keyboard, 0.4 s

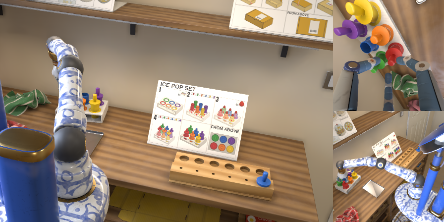R -433 795 1610, 9 96 25, -92 17 -35, 43, tips 0 -30 146, 25 14 147, -26 14 146. Base. Camera 957, 4 48 88, 100 -8 0

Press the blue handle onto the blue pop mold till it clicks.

> d64 r16 s36 e3
